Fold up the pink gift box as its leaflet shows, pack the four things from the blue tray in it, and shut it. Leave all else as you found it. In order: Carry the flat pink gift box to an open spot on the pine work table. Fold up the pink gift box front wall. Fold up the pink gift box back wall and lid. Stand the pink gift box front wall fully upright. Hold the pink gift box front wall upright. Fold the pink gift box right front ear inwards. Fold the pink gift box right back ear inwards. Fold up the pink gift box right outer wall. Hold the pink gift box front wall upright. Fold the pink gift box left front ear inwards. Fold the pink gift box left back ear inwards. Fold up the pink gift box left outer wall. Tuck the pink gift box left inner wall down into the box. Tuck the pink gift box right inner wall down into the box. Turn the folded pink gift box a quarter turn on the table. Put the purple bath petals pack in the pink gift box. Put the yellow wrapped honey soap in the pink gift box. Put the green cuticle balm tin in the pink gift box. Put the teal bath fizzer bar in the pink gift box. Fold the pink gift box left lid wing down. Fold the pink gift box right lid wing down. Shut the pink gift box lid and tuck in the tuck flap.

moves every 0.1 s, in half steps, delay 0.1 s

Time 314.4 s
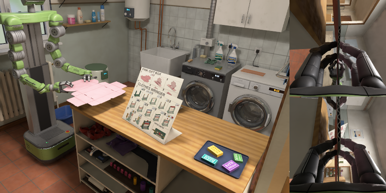C525 R348706707599495511494400504000t518494645i518506646m482506645r482493645e223688739 L373706738519494402495400505000t518506645i518493646m482494646r482506646e291683811

R498564502500500502500 L500566502502498500500
R498558502501498504500 L500558502503498503500
R498544500503498505500 L500544502503500503500
R498530500503500505500 L500528502505500503500
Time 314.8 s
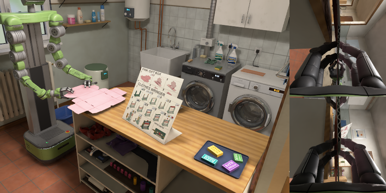C525 R348718707599496511496400504000t518494645i518506646m482506645r482493645e226689737 L373718738520495402496400504000t518506645i518493646m482494646r482506646e294684811

R498522502505500507500 L500520502505500505500
R496518501505500507500 L499518504505500505500
R498510500 L500510502503500503500
R498504500 L502502502
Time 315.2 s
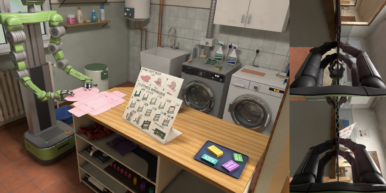C525 R348724707599500511500400501000t518494645i518506646m482506645r482493645e227689736 L373724738519499402499400501000t518506646i518493646m482494646r482506646e296685810

hold
hold
Rt500517490i500473483m500474484r500526485
Rt500510495i500480489m500481490r500519491
Rt500484506i500510504m500512505r500489505
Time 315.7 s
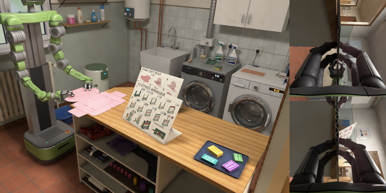C525 R348725707599500511500400500000t518493645i518506646m482506645r482493646e227689736 L373725738519500402500400500000t518506646i518493646m482494646r482506646e296685810

Rt500457508i500547507m500546507r500459507
Rt500443503i500558504m500556504r500447504
Rt500453496i500545499m500554496r500447496
Rt500474494i500530493r500467493
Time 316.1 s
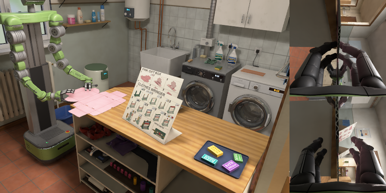C525 R347725707599500511500400500104t518437651i518558652m482559652r482443652e227689736 L374725738520500402500400500000t518506646i518493646m482494646r482506646e297685810

Rt500488496
hold
R494498499m500502499r500498499 Lt500484491i500525485m500524487r500474485
R473498486t500500499 Lt500494497i500509496m500509496r500491496
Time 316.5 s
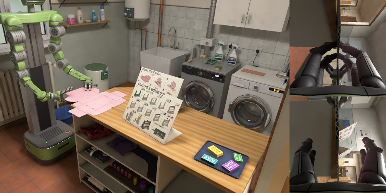C525 R347725707599500511500400500126t518426647i518573647m482573647r482426647e227689736 L373725738520500402500400500000t518506646i518493646m482494646r482506646e296685810

R445498471t500501500i500499500m500499500r500501500 Lt500501500i500499500m500499500r500501500
R421498458t500501500i500500499m500499500 Lt500501500i500499500r500501500
R409496451i500501500 Lt500501500i500499500m500499500r500501500
R406488446t500504501i500495502m500495502r500506502 Lt500502499i500499499m500499499r500502499
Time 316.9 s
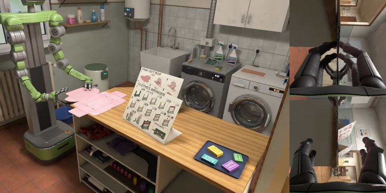C525 R333724698599501511501400500126t518427647i518573647m482572647r482428647e225688742 L373725738519500402500400500002t518508646i518491647m482491647r482509647e297685810

R413474449t500502500i500497500m500499499r500502500 Lt500506500i500495500m500495500r500506500
R444438469t500502501i500495501m500497501r500504501 Lt500512501i500488500m500487500r500512500
R476404486t500509502i500486503m500486503r500514503 L499500506t500503501i500496500m500496500r500504500
R499398494494496501500t500503499i500498499m500498499r500502499 L499500531t500505500i500494500m500494500r500506500
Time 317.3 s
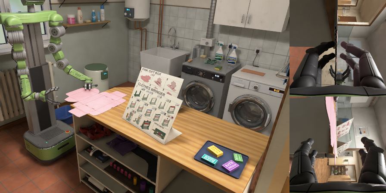C525 R321716691599501511501400500122t518430648i518568648m482569648r482432648e227687748 L373725738519500402500400500018t518517646i518484646m482483646r482516646e297685810

R506416491487490505500t500501498i500500498m500501498r500500498 L498500561t500503500
R512442484477484509500t500500498i500503497m500503497r500497497 L498498582t500509500i500492500m500492500r500508500
R517464477471478512500t500501500i500499500m500499500r500501500 L499494588t500503500i500498500m500497500r500503500
R523480472464474514500t500511502i500484502m500484502r500516502 L500476582t500506500i500494500m500494500r500506500
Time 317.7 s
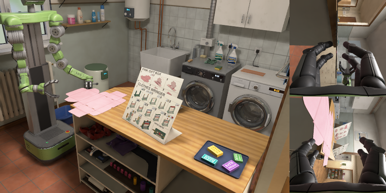C525 R323700689597509520506401515114t518434647i518564647m482565647r482436647e228687745 L373724753520500402500400500030t518523646i518478646m482477646r482522646e295684811

R523488470461470518500t500505500i500496500m500497500r500504500 L501452570t500503500i500497500m500497500r500503500
R524492468459470519500t500503499i500499499m500499499r500501499 L495426538503506495500t500505500i500494500m500495500r500506500
R524496468459470519500i500501498m500501498r500499498 L488412506507514485500t500502500i500497500m500497500r500503500
R525498471459468517500t500501499 L478426479513526470500t500505500i500495500m500495500r500505500
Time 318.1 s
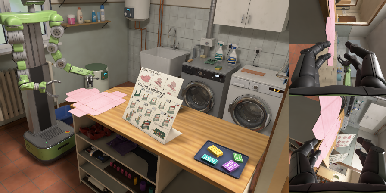C525 R328699683589529535512411545101t518440647i518558647m482559647r482442647e236688728 L372711762516502401496400497039t518527646i518473646m482473646r482527646e292682811

R525500471461466518500t500504500i500496500m500497500r500504500 L471454467518536459500t500503500i500497500m500497500r500503500
R525500471461466518500t500506500i500497500m500496500r500503500 L468474462521544452500t500505500i500494500m500494500r500506500
R525500471461466518500t500506501i500491501m500491501r500509501 L466482461522546450500t500502500i500497500m500497500r500503500
R525502473463464516500t500501500i500498500m500499500r500502500 L464486461522546450500t500505500i500494500m500494500r500506500
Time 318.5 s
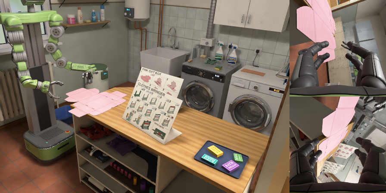C525 R333700677577548543508426567093t518445647i518554647m482555647r482446647e244686716 L366705755494513401467406489048t518532647i518468646m482468647r482532646e294681811

R525502473463464516500t500502500i500496500m500496500r500504500 L462486461520546449500t500503500i500497500m500497500r500503500
R523502472463464516500m500497499 L461488463518548449500t500506500i500494500m500494500r500506500
R521500470465464517500t500503500i500496500r500504500 L460490466515550450500t500503500i500498500m500497500r500503500
R521500470465462517500t500504500i500496500m500496500r500504500 L460496470511552451500t500506500i500494500m500494500r500506500
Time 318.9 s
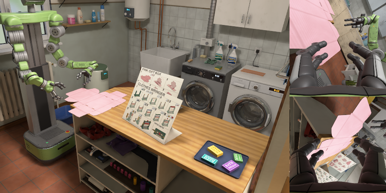C525 R338702670555569546493449586085t518448647i518549647m482549647r482451647e258678701 L357703747468536412429429496059t518538646i518463646m482463647r482537646e300679810

R521500470467462517500t500505500i500495500m500495500r500504500 L459500472507554450500t500502500i500497500m500497500r500503500
R521500472468462515500i500496499m500495500r500504499 L461500475505554452500t500506500i500493500m500494500r500506500
R519500471470462516500t500506499i500495497m500495498r500505497 L458500476505554452500t500502500i500497500m500497500r500503500
R517500471469460518500t500503500i500496495m500495495r500505495 L456502476504556454500t500506500i500494500m500494500r500506500
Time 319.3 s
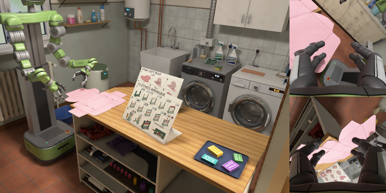C525 R342703664534585541473467590073t518454646i518543646m482544646r482457646e270670693 L348704741453554430413457525070t518543647i518457647m482457647r482543646e304678808

R517500471469460518500t500505496i500495493m500495493r500505493 L456502476502558453500t500502500i500498500m500497500r500502500
R516500473471462518500t500506494m500496494 L458504478502558455500t500507500i500494500m500493500r500507500
R516498475473462520500t500505493i500496493m500496493r500504493 L457506480500558457500t500502500i500498500m500498500r500503500
R516498475473462520500t500504493m500497495 L457506480499560459500t500506500i500493500m500494500r500507500e502486482
